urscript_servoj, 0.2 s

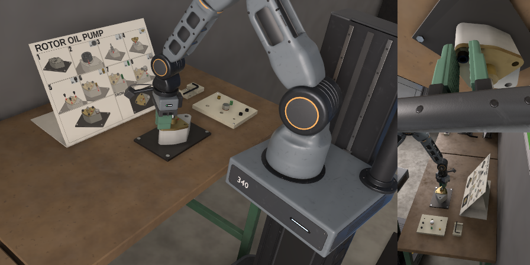R joints 76 34 117 0 29 -50, 159 -387 80, 0 0 -100, -43 -90 0, 16. Torso joints 591. Base. Camera 832 405 737, -61 -58 -55, -74 66 11
servoj([1.3207, 0.5906, 2.0458, -0.0014, 0.5004, -0.8776])
rq_move(212)
set_torso([0.591])
set_base([0.000, 0.000, 0.0000])

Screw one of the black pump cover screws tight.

servoj([1.3224, 0.5909, 2.0457, 0.0055, 0.5013, -1.3832])
set_base([0.000, 0.000, 0.0003])
